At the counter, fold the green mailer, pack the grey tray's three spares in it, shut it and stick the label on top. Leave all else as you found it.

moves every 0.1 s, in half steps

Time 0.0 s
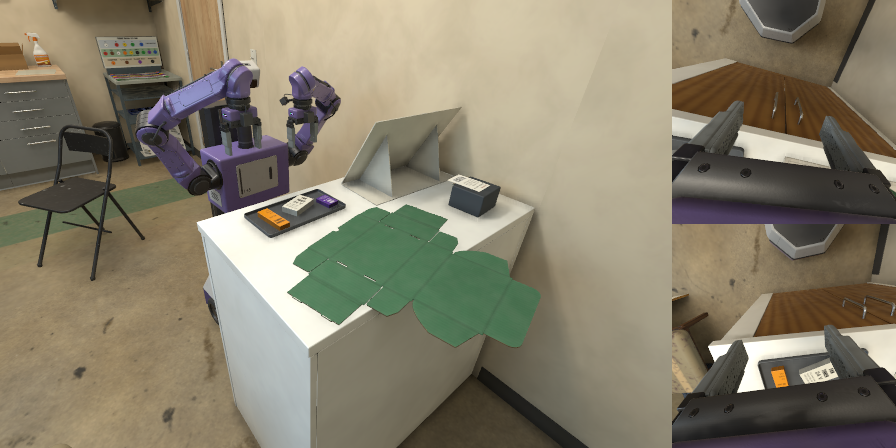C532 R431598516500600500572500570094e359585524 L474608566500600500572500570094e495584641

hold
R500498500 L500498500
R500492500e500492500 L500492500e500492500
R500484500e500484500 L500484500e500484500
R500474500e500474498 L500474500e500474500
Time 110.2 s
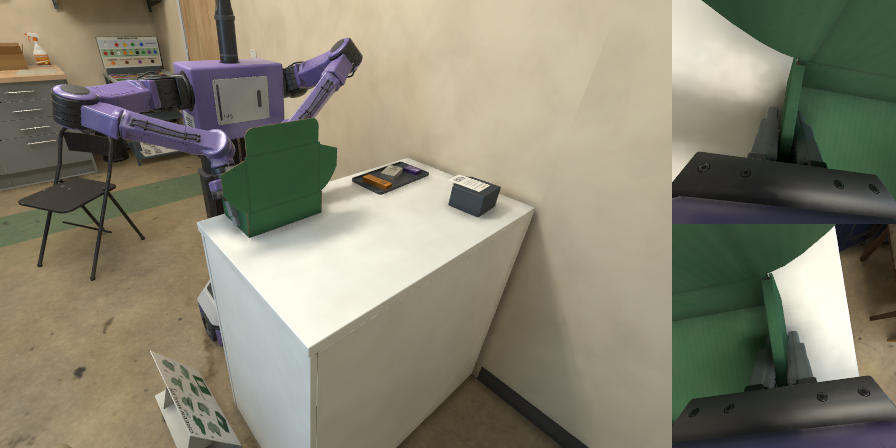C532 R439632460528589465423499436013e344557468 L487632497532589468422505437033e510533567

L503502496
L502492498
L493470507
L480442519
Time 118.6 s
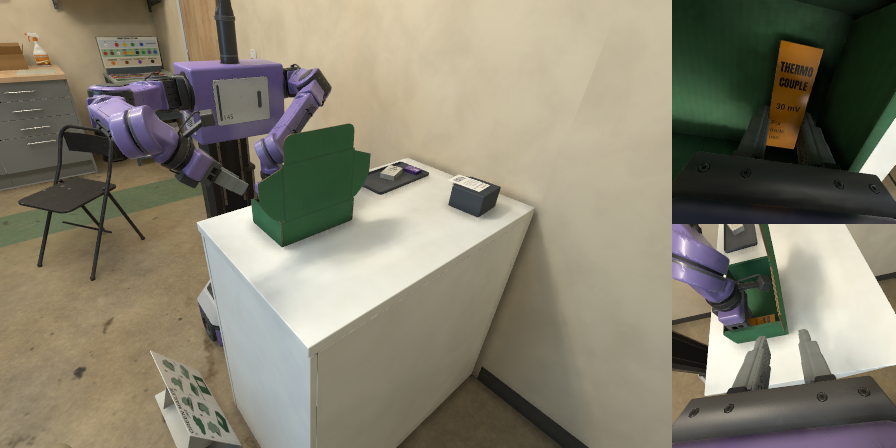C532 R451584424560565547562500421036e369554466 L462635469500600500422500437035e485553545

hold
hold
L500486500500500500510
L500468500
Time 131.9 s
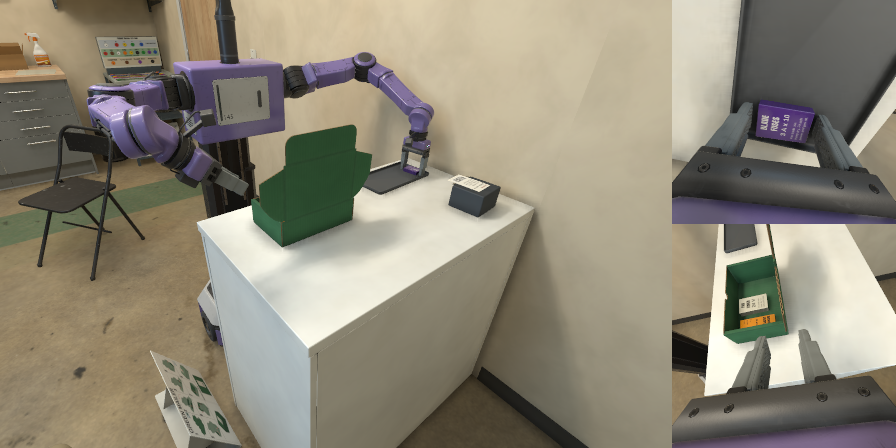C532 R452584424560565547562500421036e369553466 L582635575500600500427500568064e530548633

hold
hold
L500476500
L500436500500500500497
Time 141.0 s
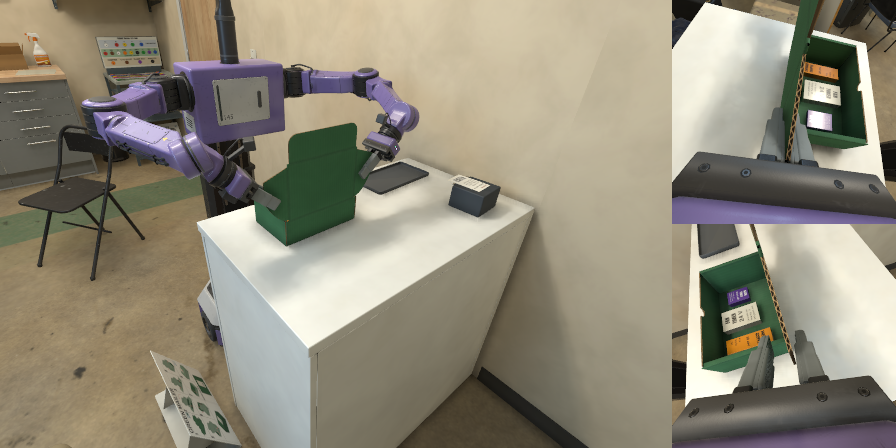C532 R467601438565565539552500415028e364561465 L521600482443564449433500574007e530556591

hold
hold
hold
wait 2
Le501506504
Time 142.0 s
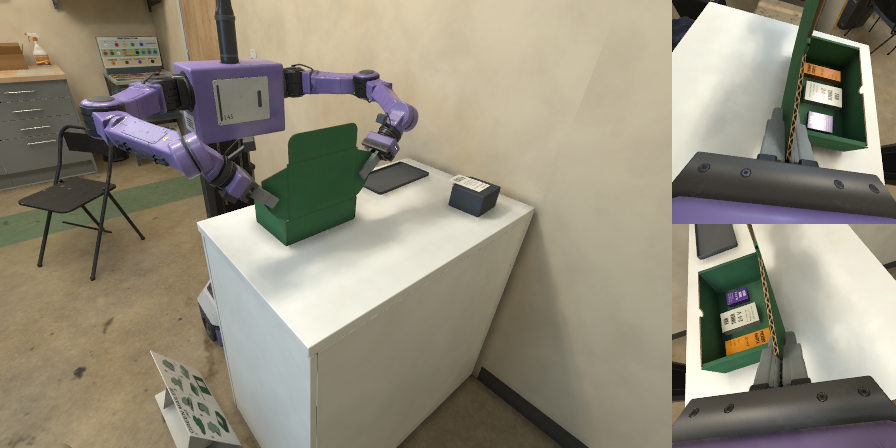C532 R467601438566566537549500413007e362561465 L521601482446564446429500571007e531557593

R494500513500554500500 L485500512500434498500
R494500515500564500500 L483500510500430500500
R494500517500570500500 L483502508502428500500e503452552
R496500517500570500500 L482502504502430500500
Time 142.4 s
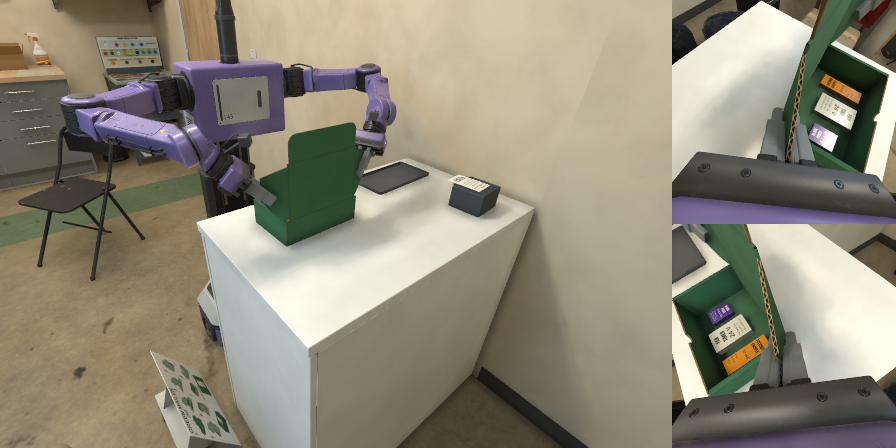C532 R466601440574566514519500402007e349560467 L519600484470564429408500539007e533553606

R500500516500566500500 L482502504502434500500e489434509
R502500514502564500500 L482502502502438500500e485434492
R504502514502564500500 L482502500502438502500e485450480
R506502515500566500500 L481502496502434500500
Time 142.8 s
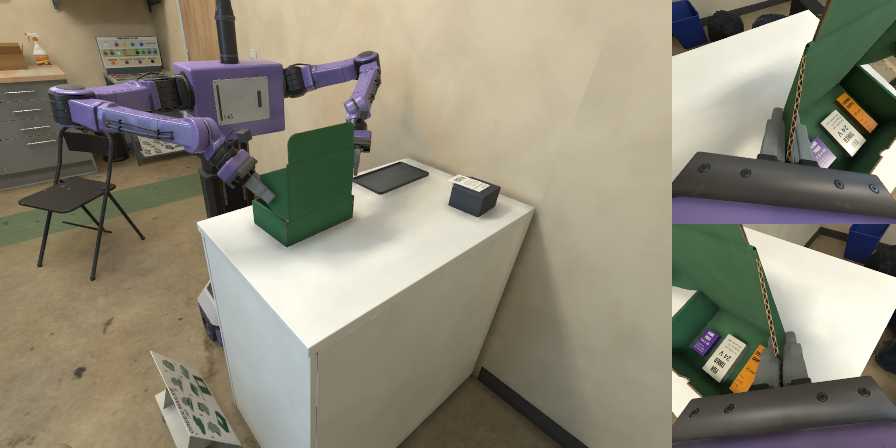C532 R466601443574566486482500402007e344555468 L516600485498564423400500503007e532543607

R508502515500570500500 L483502494502430500500
R510502513500572500500 L483502492500428500500
R511502511500572500500 L484502488500428502500
R513502508500572498500 L484500486500430500500
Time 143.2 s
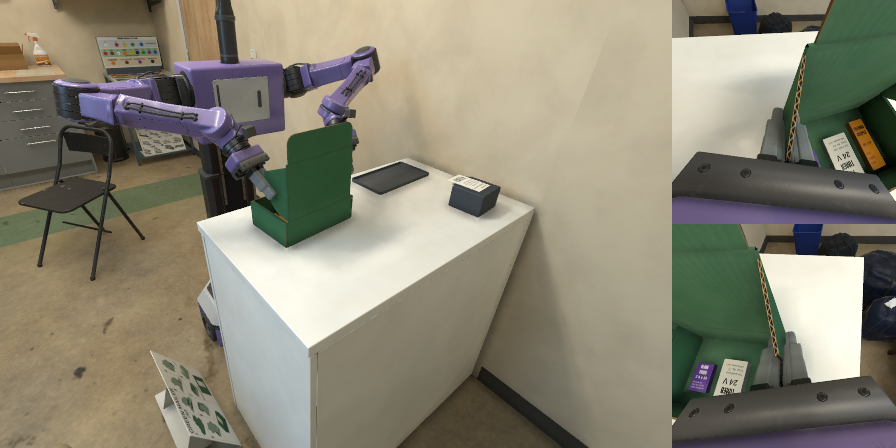C532 R467600446563565459445500416007e349552467 L513600485528564428407500464007e529539597

R513502510498572496500 L484502488496430499500
R512504513493570493500 L483504490492432497500
R504508516484558484500 L482508498481442490500
R496512519475544477500 L481514506471458481500
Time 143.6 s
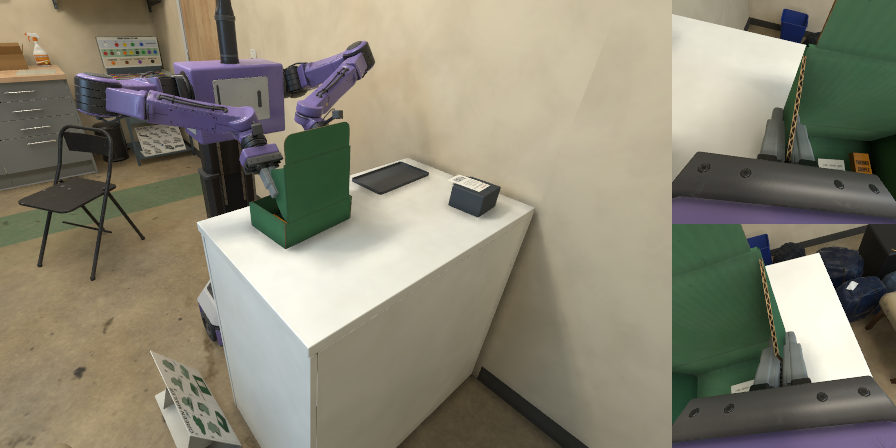C532 R468601448546561435418501443007e363548466 L511601483555560442427500432007e521534581

R487518522462522469500 L480520515460478473500
R481522523453506466500 L482526520453496464500
R478526521447488466500 L487530524455512459500
R480526517448478472500e491534495 L491530523458522457500
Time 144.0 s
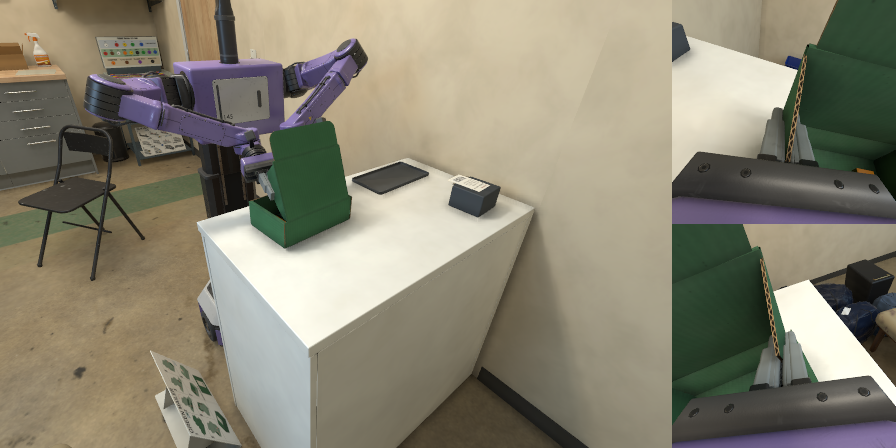C532 R466604451550534421415506448007e368550466 L507604486567533434431496428007e514533572

R485520512462480485500e485532496 L496522517474520469500
R493512505479488493500e494520499 L499514508486510484500
R498504502
hold
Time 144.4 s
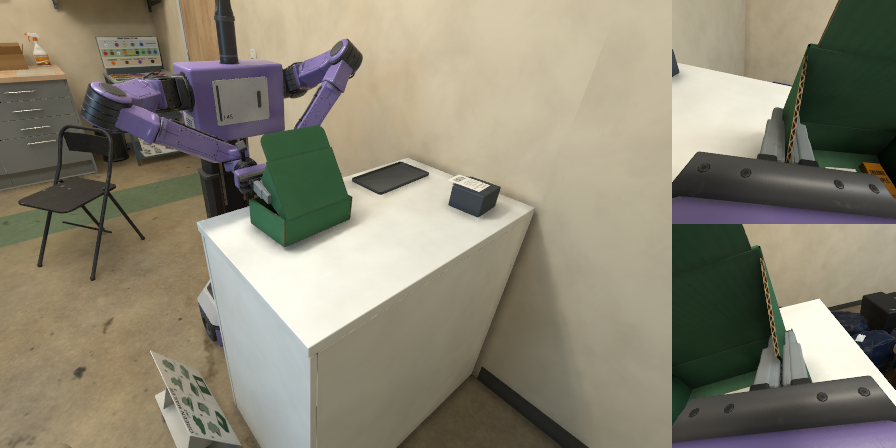C532 R464607453560517422420503440006e366554465 L506606488565515425425499434007e510533567

hold
hold
L500502502500500500540
L495500509500500500540
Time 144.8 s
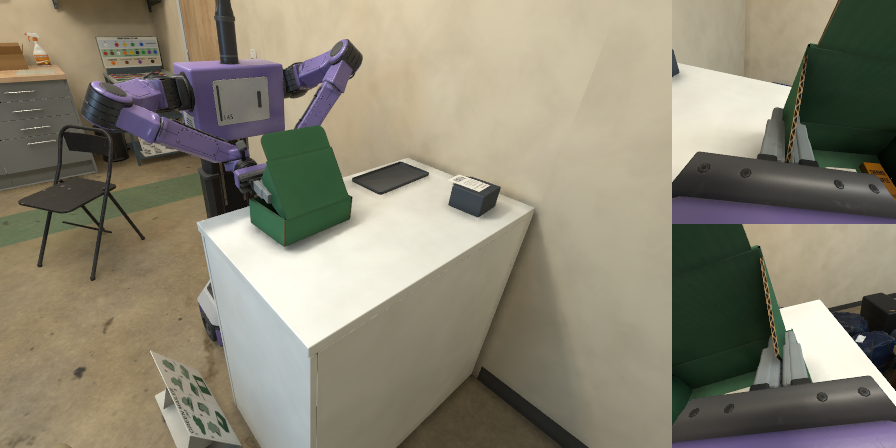C532 R464606453560517422420503440006e366554465 L506606489565515425425498434017e510534567

R500504498502502500500 L478484531500500500539
R498504496502502498500 L458464554502502500500e483454512
R496508497503502496500 L447438563518516496500
R494510497503502496500 L449416561535532492500
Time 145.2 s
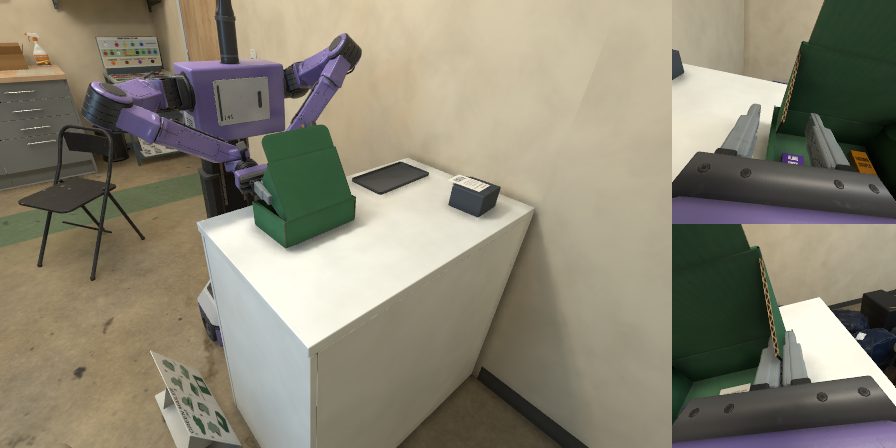C532 R464607453559518422420504440006e366554465 L501602495563517424423500436056e508528569

R494510497505502495500 L460400549555550487500
R496510499505502495500 L469392542565560486500
L472394536567566486500
L472398530565566488500e528482688
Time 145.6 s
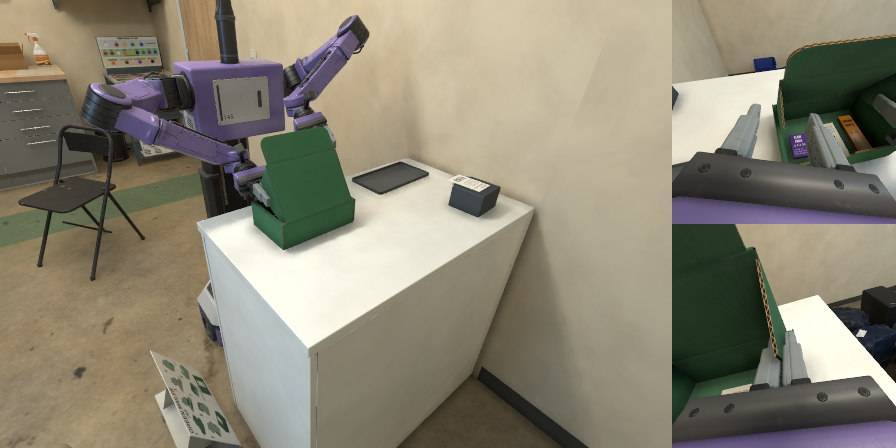C532 R463608452559518421419507441007e365555465 L495586503542541419409523465056e517516600

L467404510563564488500e520504628
L464410484563566490500e511510557
R498504498 L459420451563566490500e493496479
L452434409563564490500e472480403
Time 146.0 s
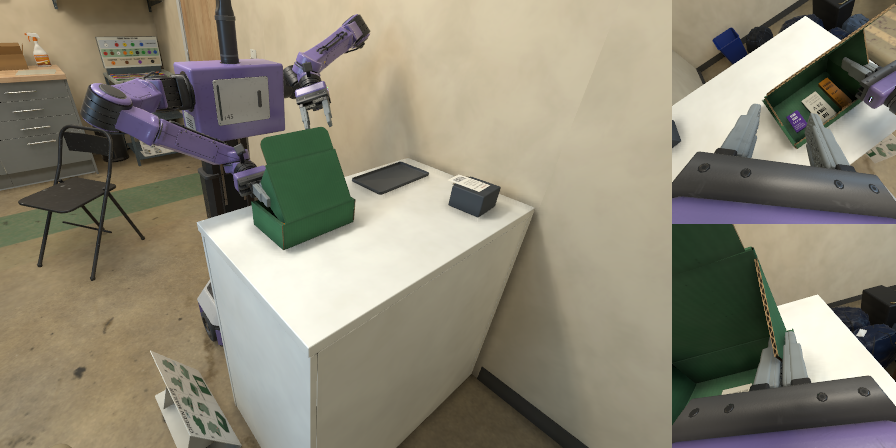C532 R463608452559518421419507441007e365556465 L491572503518568429406534509056e518516614

L442448376561562490500
L438460357559560490500
L438468359553556491500
L448472378545550492500
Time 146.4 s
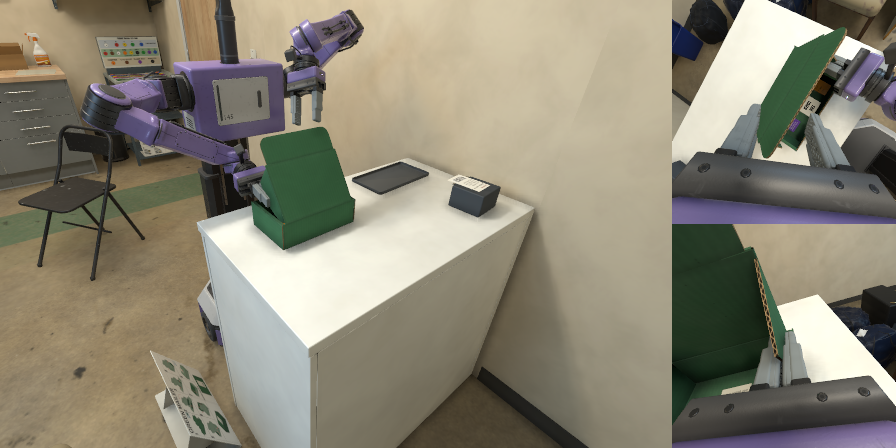C532 R463609452559518421419508441007e365555465 L482564481502588453418528550056e509513586

L456476395539542493500
L467480415533534494500
L477486444522522495500
L488492471
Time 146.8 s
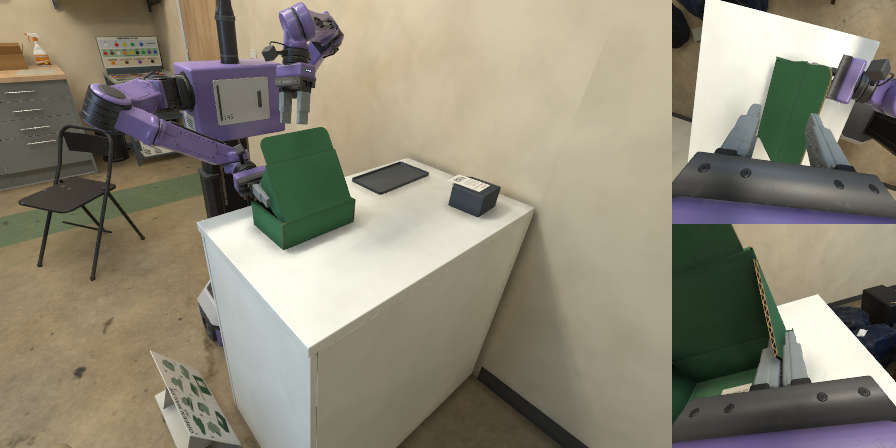C532 R463609452559518421419508441007e365556465 L476561466496596473431517571056e492519563

hold
hold
L504500499
hold
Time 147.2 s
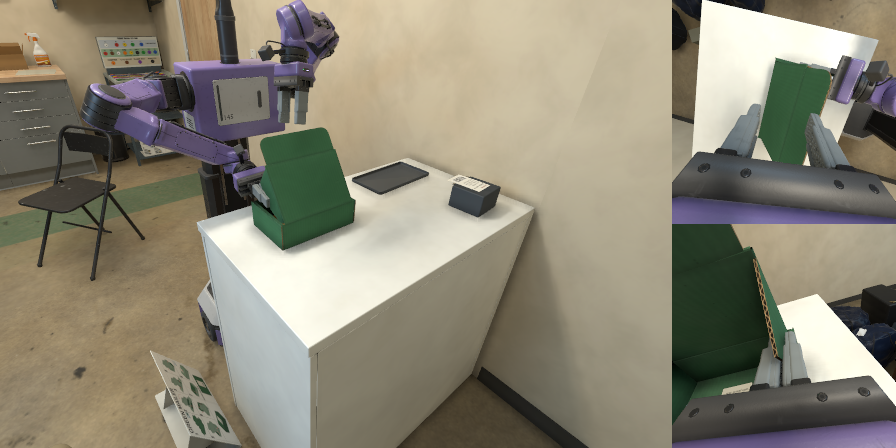C532 R463609452559519421419508442006e365556465 L476560465497596474432517572056e490519562

hold
L494524487500506500500
L491554473500512500500
L481576474502516502500
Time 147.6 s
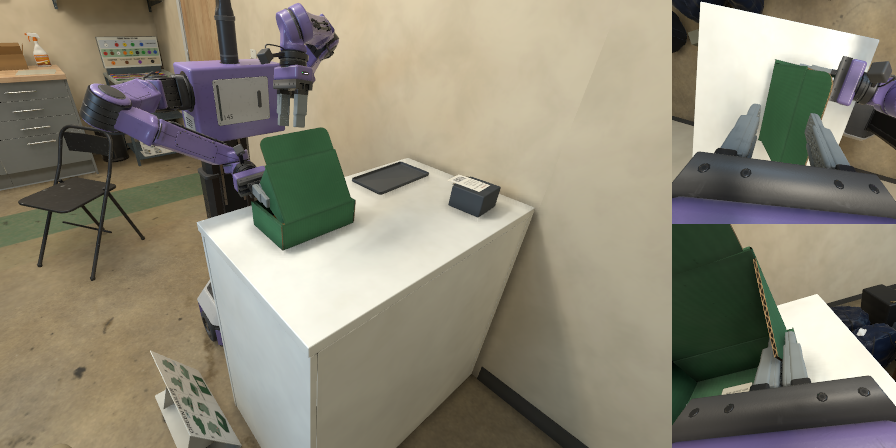C532 R463609452559519421419508441006e365556465 L475563463496596474434517573056e490521560

L475576491504512503500
L473568511509508507500
L475562523513502510500
L479564527516500514500
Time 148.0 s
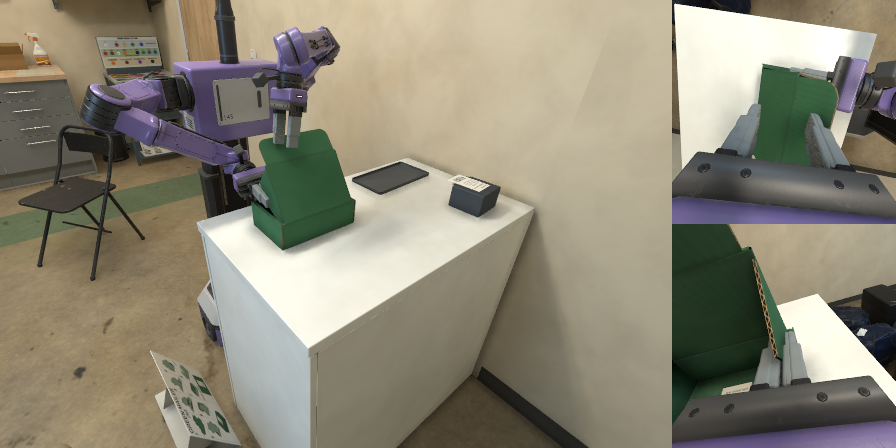C532 R463609452559518421419508441006e365556465 L471575463491597478438512578056e491526558

L479570525518500516500
L488574516513500510500
L498576502506500503500
L509572491491500493500
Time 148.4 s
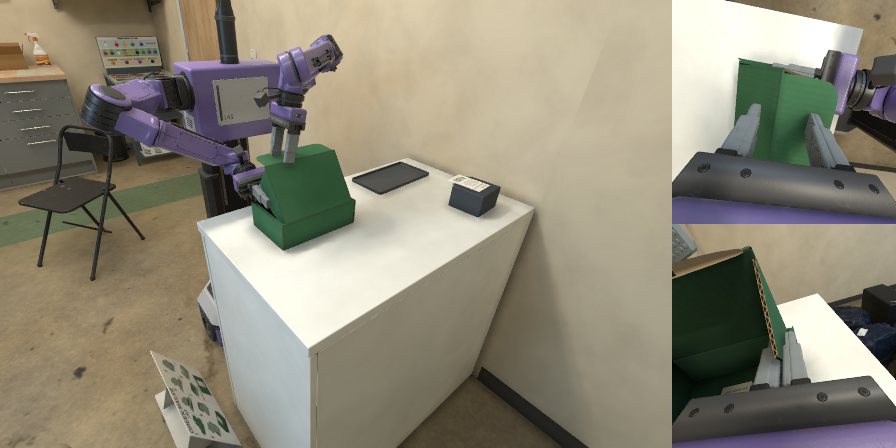C532 R463609452559518421420508441006e365556465 L469585466484598486437501578056e494530556

L516572482478500483500
L514556482478500483500
L509536489484500488500
L505514493
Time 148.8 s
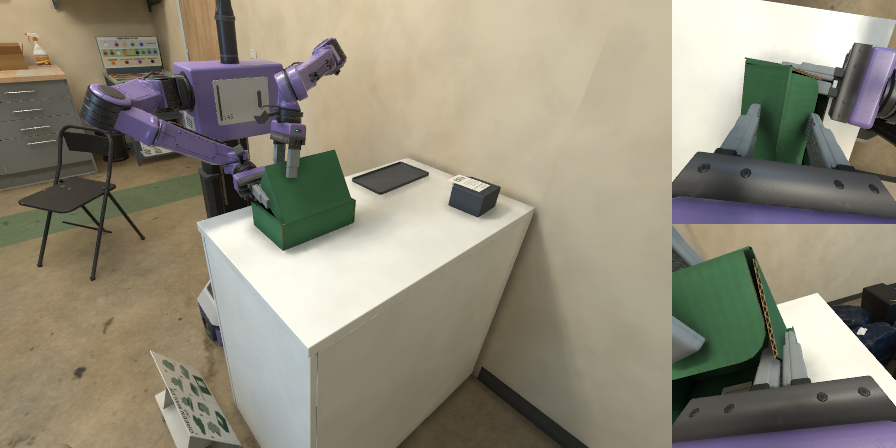C532 R463609452559519422419508441006e365556465 L471594464492597477438514577056e496532557

hold
L504502498498500498500
hold
R498498502498500498518
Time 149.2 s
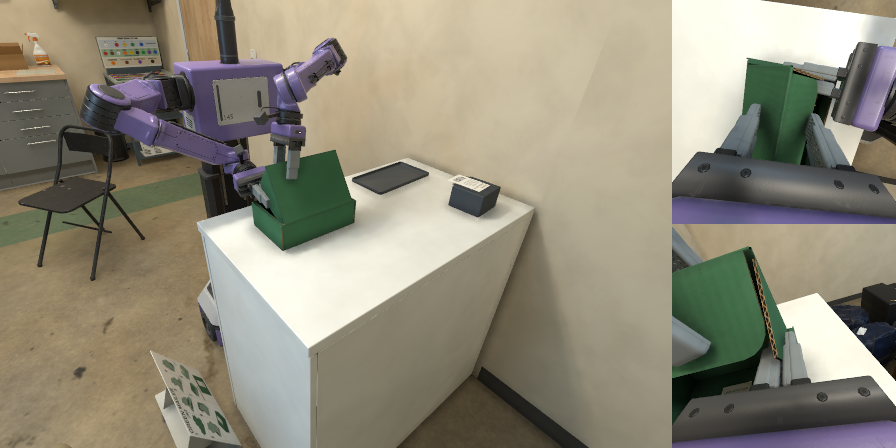C532 R463609452559519421419508441006e365556465 L471595463493597476438515577056e497532557

R497498506
R490500515 L502500500
R473500538
R455498556
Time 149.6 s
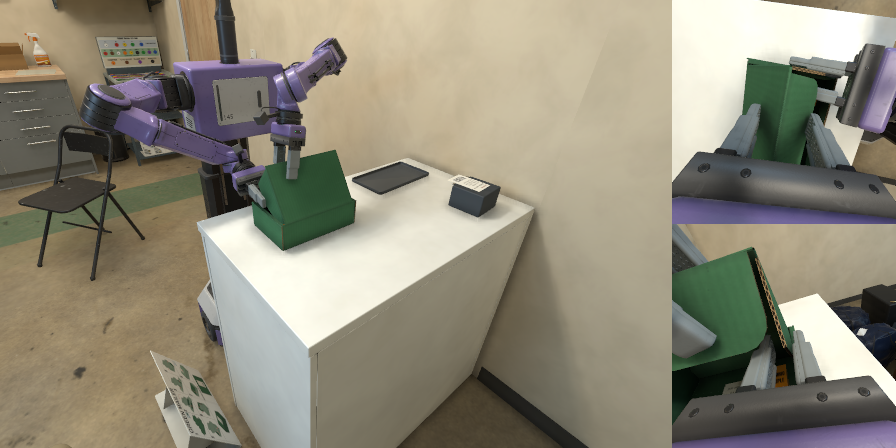C532 R461609454559518421419508441024e364555465 L471595463493597475438515577056e497532557

R437498562
R427498546 L500504502496500497500e499488506
R420498504 L495512509482500486500e506472519
R419496466501494504500 L488520518471502477500
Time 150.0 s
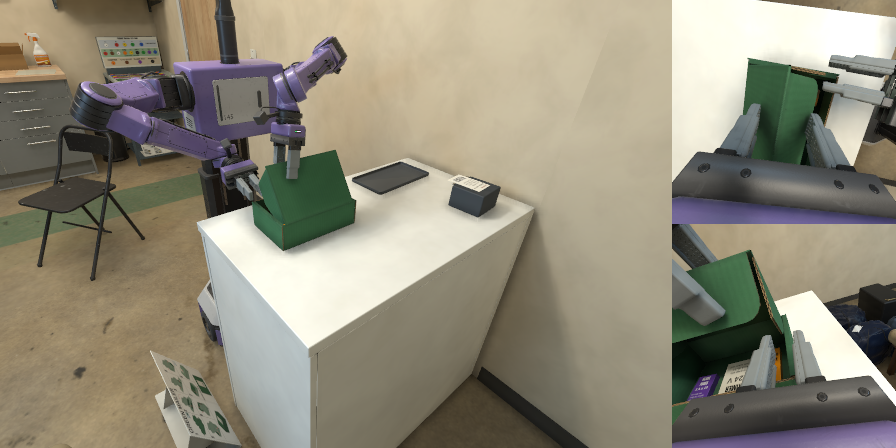C532 R450608462559518422420508441024e357555466 L471595464495596473438519577057e497530558

R436492440500476518500e341476546 L483530522464502472500
R455488433502456530500e327474570 L481536525462502473500
R476490439505440542500e341484583 L481540523464500472500
R490492449508430545500e377492576 L483544522464500474500
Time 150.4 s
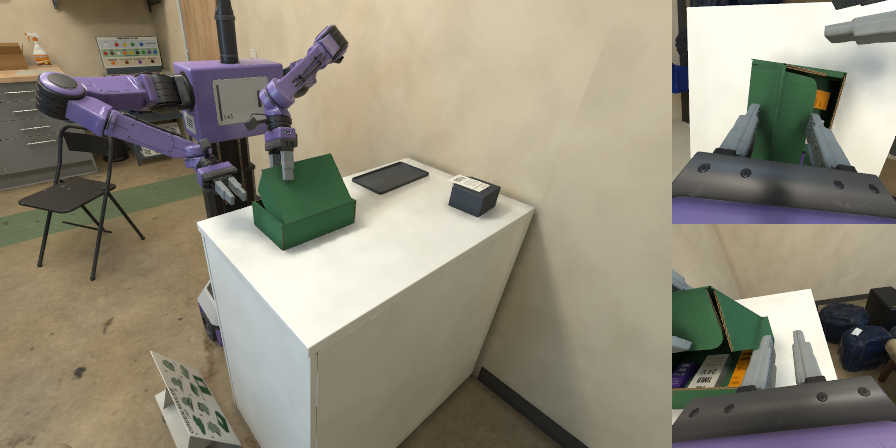C532 R441607451569528433431497427024e331551474 L468600467510588454444544571057e497523563

R507490463508422547500e440456550 L484546520467500476500
R523484471508414547500e525376521 L486548518471500479500
R535482475506412550500 L488544518485500490500
R546478482505410554500 L492532515507500507500
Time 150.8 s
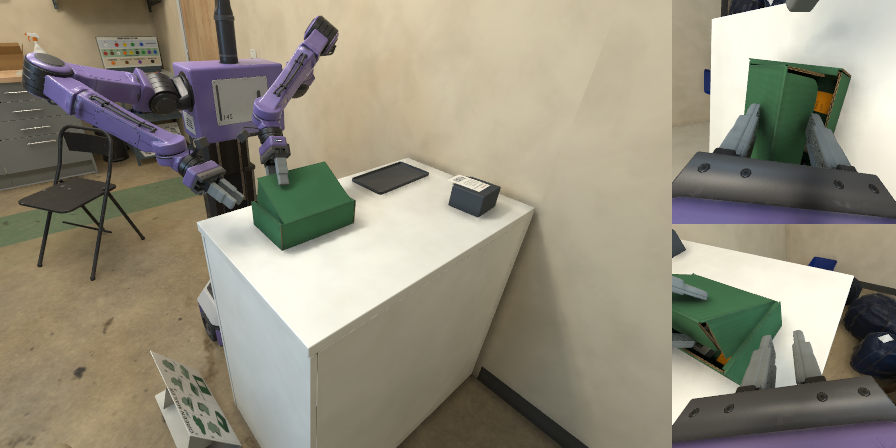C532 R443606445581551470473486405024e328537480 L465608470521577440451562562058e490518563

R558480493505410556500 L494518513527500521500
R565482504506410560500e713394509 L495510511538500529500
R566488510506410560500e702456501 L495510509542500533500
R562490508506408560500 L493510507545500535500
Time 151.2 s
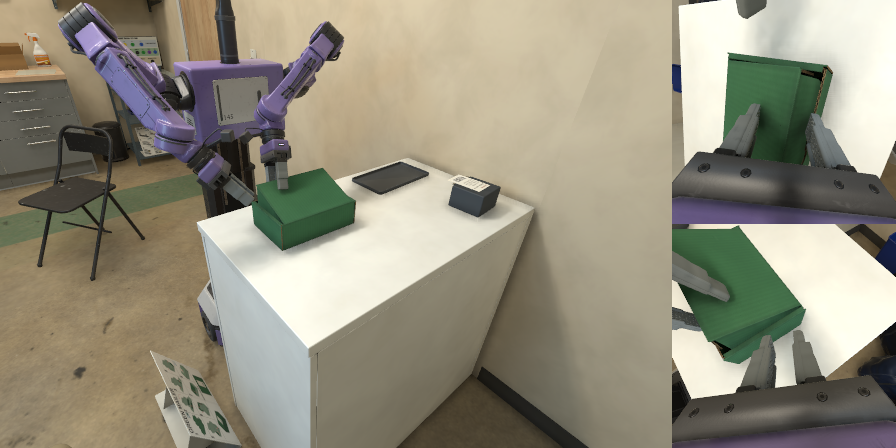C532 R453603444566575509527488405024e361515482 L464610472511588453444544570056e495522562

R549492504505422552500 L493514507547500534500
R531494502502448534500 L493516507547500534500
R514496502 L495520505545500535500
L495520505545500535500
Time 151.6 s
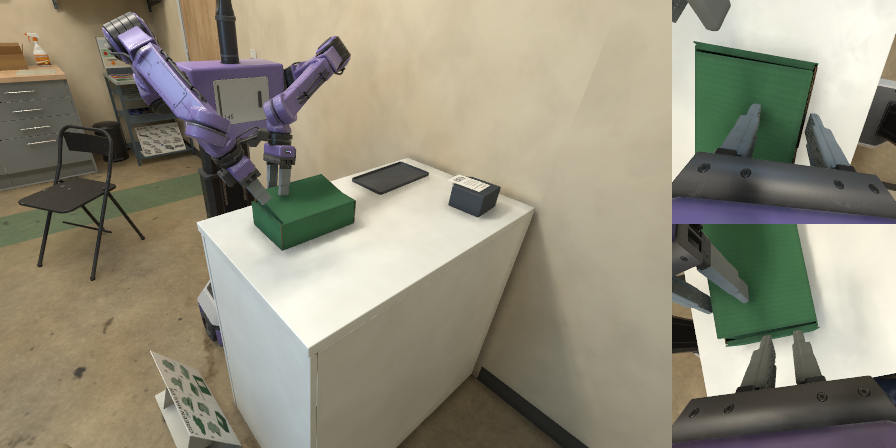C532 R460602445541587528559499419024e381519481 L464612473495596473439518577056e499532559

L494520503540500531500
L496520502529500525500
L498518500516502516500
L498512500
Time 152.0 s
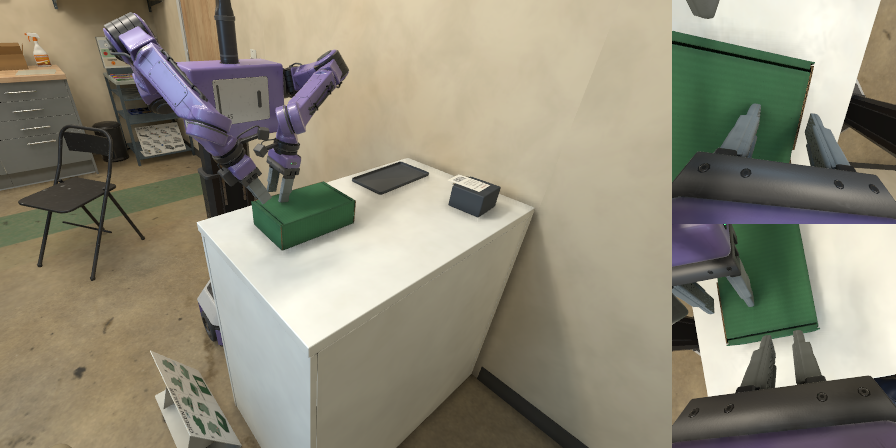C532 R460602445539587529560499420024e382519481 L463616473479598494438491578056e499541555

L498506500502500504500
R498500500
hold
L498504500502500502500
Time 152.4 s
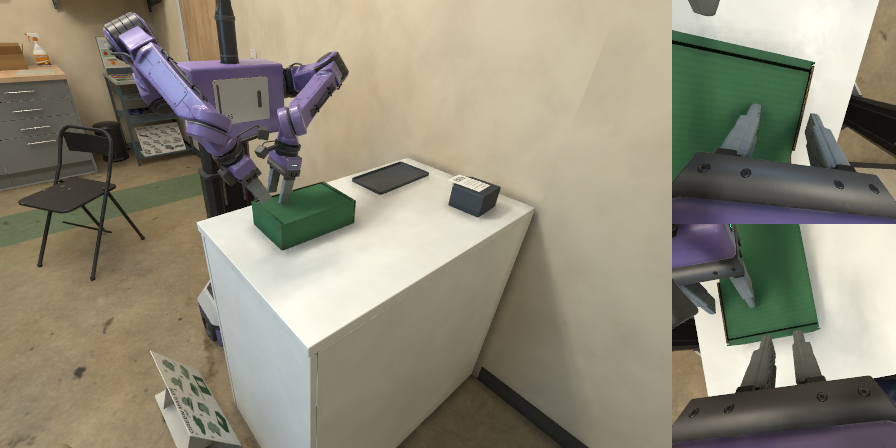C532 R459602445540587529560499420024e382519481 L463616473478597494438491578056e498541554

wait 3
R500500498
R501500496
hold
hold
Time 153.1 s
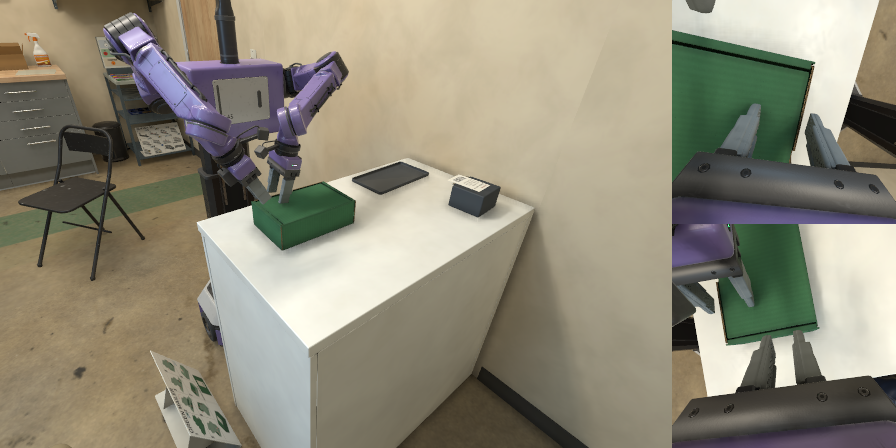C532 R460602445540587529560499420024e382519481 L463616474478597494438491578056e498541554

hold
hold
L506460503500500500474
L523424509496500497500
L566418524486498488500
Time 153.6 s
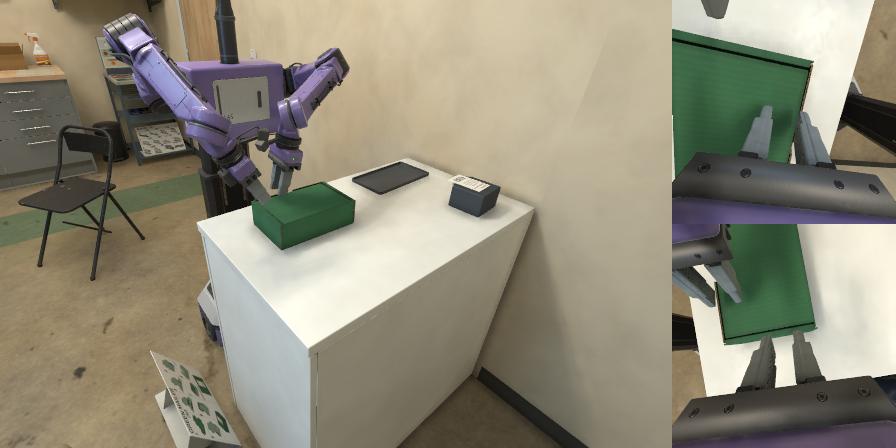C532 R460602444540587529560499420024e382520481 L465609474480598493438493578030e499539556

L610446544477496477500
L646478558470494468500
L661494564465492464500e575442614
L664502566465492464500e565450617
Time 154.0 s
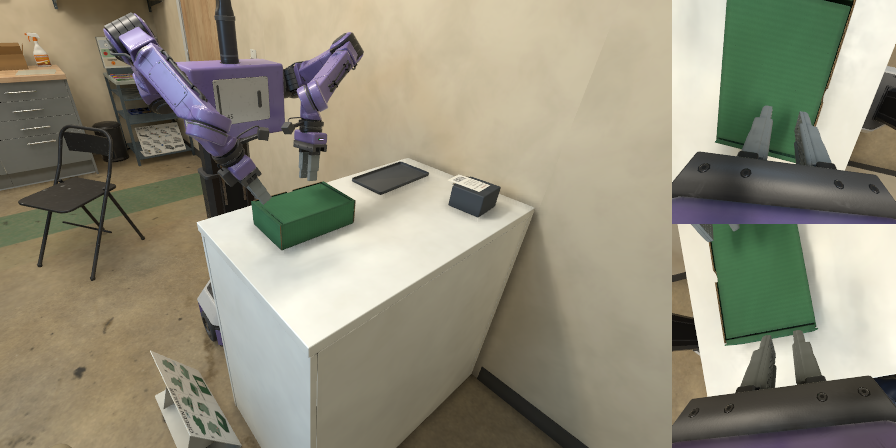C532 R460602445540587529560499420024e382520481 L488605484498597476436517575030e510528571

L661502564465492462500
L659502565465492462500
L662500566465492462500
L662500566465494462500
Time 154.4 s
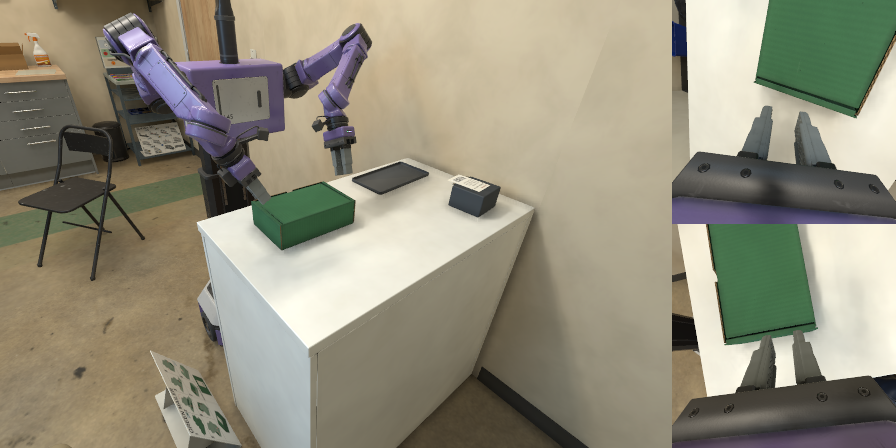C532 R460602444540587529560499420024e382519481 L514605495520589458440545566030e519522591

L664500566465494462500
L662500566465492462500
L662498566465492462500
L662498566465492460500
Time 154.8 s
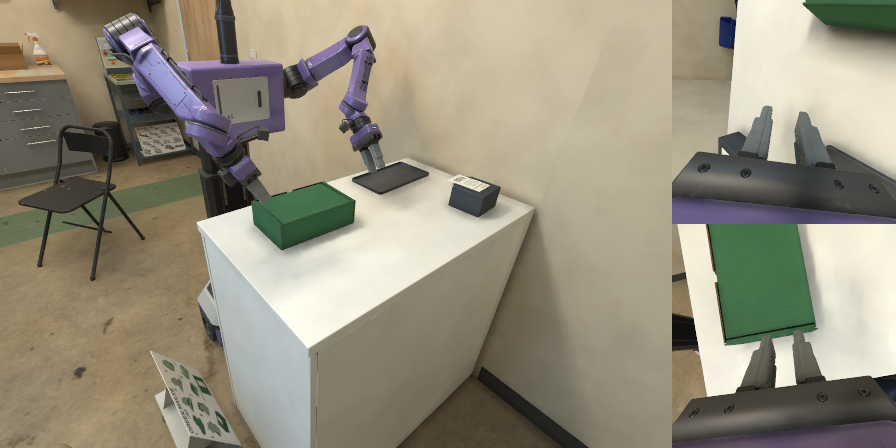C532 R460602444540587529560499420024e382519481 L537605505537575445448566555030e524524609

L662496568465492460500
L662496568465492460500
L662494568463492462500
L662496570463492460500
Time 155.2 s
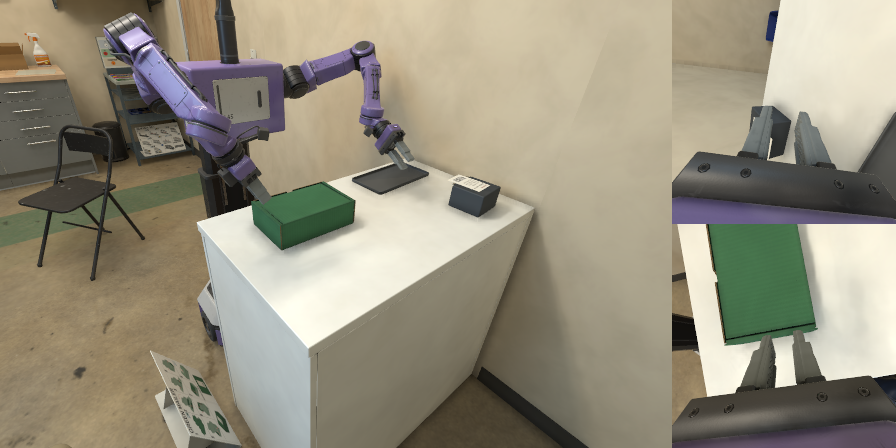C532 R460602444540587529560499420024e382519481 L566604518555550433465587535030e529537628

L662496570463490460500
L658502569465490462500
L649514562469492464500
L619544535478494472500
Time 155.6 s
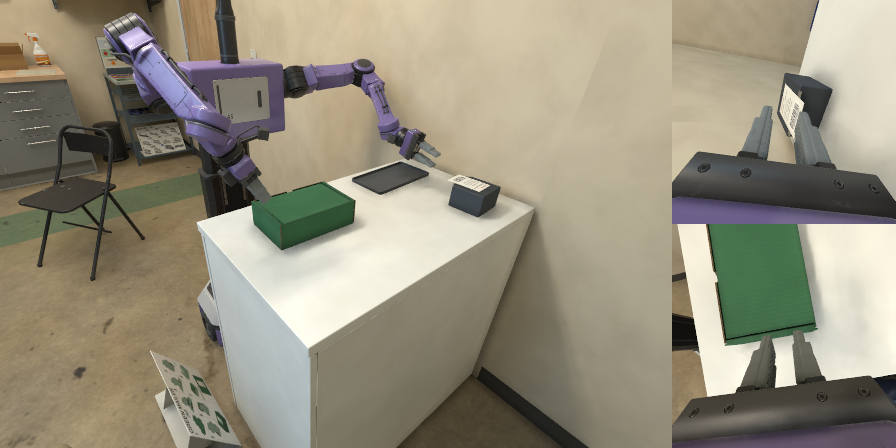C532 R460601445540587529560499420024e382519481 L589605528565526429481596518030e530554639

L584570508
L543562489493500493500
L516538486
hold
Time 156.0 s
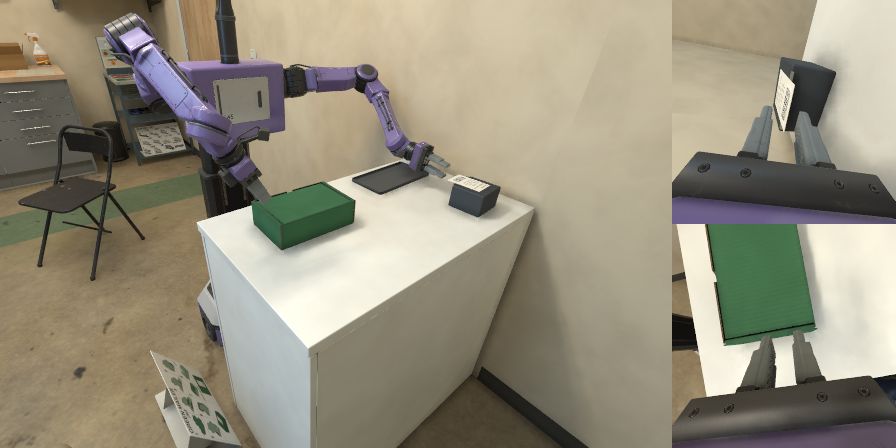C532 R460602444539587529560499420024e382519481 L600614529567518428488598513030e532558632

hold
hold
hold
R500502500
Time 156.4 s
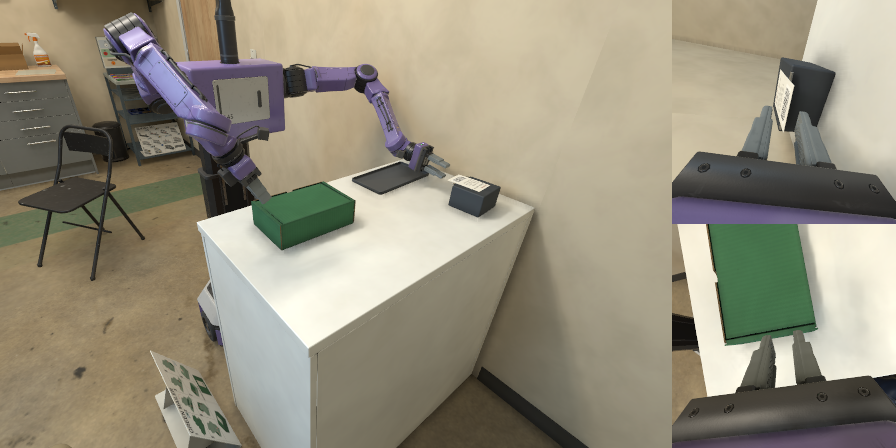C532 R460602445540587529560499420024e382519481 L599614529567517428488598512030e532558632

hold
L500498498
hold
hold
hold
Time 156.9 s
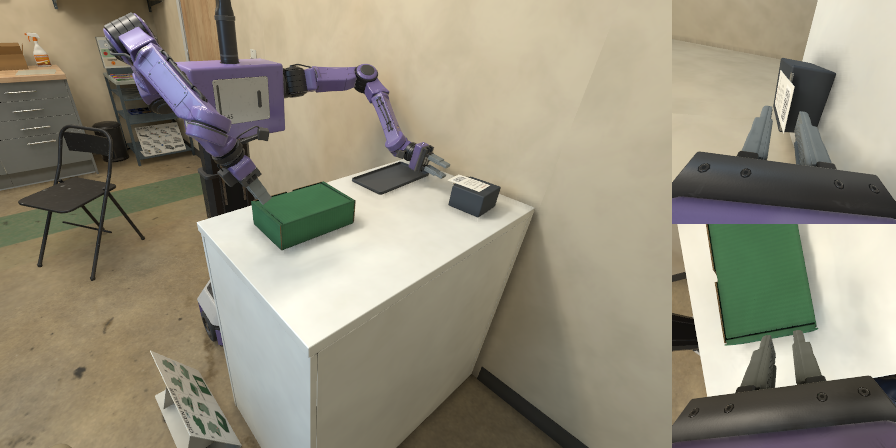C532 R460602445540587529560499420024e382519481 L599614529567517428488598512030e532558631

L516508484500498500500
L532514468500496500500
L543518456
L541516457
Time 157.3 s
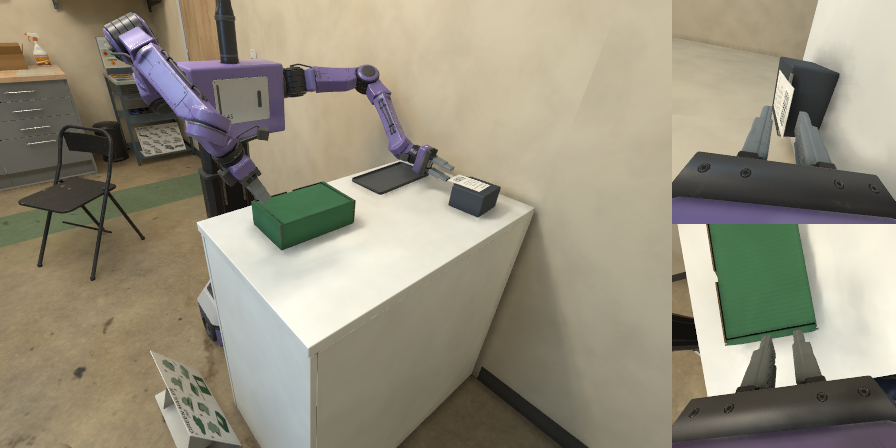C532 R460602445540587529560499420024e382519481 L604616525568517429488599512030e534558625

L528510470
hold
hold
hold
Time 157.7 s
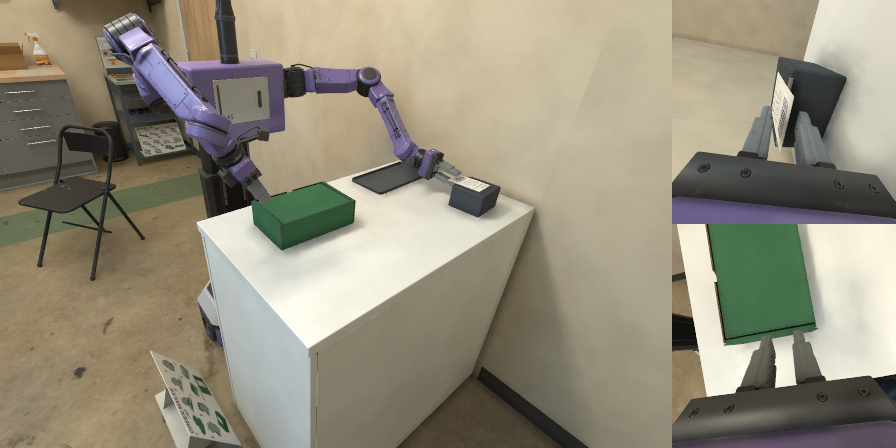C532 R460602445540587529560499420024e382519481 L607617521569517429488599512030e534559619

hold
L500500498
L500500498500498500470
hold
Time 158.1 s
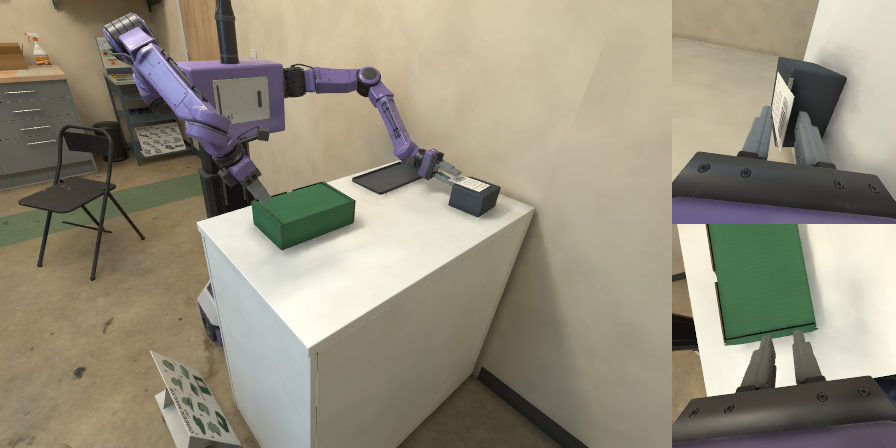C532 R460602444540587529560499420024e382519481 L607617521569517429488598512029e534559619

hold
hold
hold
hold
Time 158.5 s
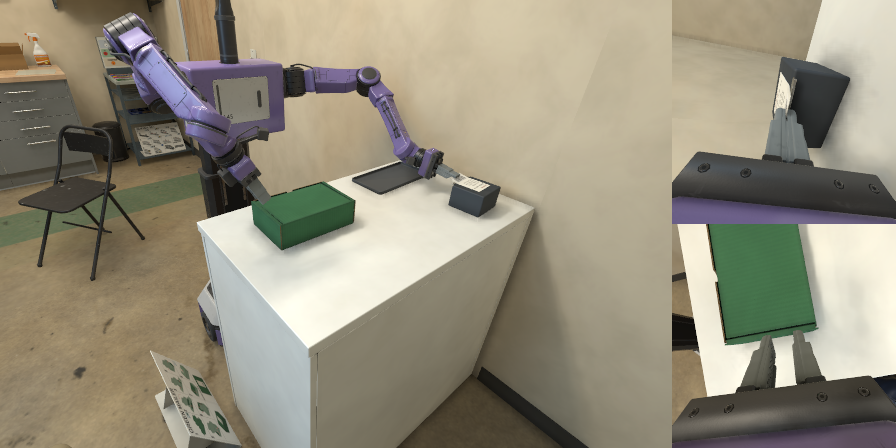C532 R460602445540587529560499420024e382519481 L607616521569516430489599512000e534559619

L500492502
L500466502
L498438502
L496416501
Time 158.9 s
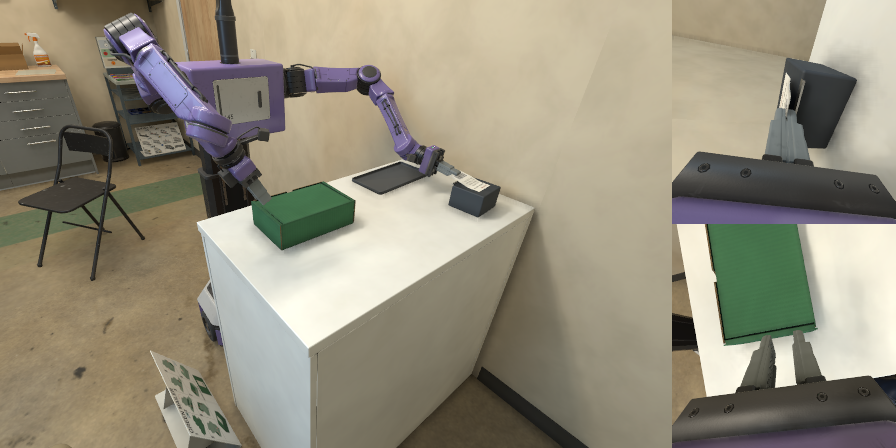C532 R460602444539587529560499420024e382519481 L608613521569517430488599512000e534557621

L473414493504502503500
L439422479509502507500
L399440464516504514500
L367458452522504517500
